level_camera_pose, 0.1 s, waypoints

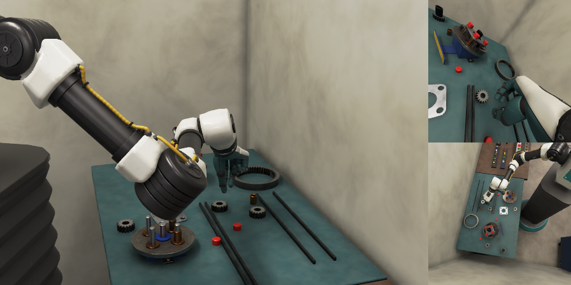R 24 550 1258, 1 100 4, 29 -4 96, 18, tips 15 30 124, 23 63 125, 6 63 125, -10 40 66, -22 39 60. Base. Camera 1491, 0 33 94, 100 1 0
R506638564501600504529496596018t500500500i500500500m500500500r500500500l500500500 B500500500

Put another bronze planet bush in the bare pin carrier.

R518640577500600505506495600017t499500500 B499500500
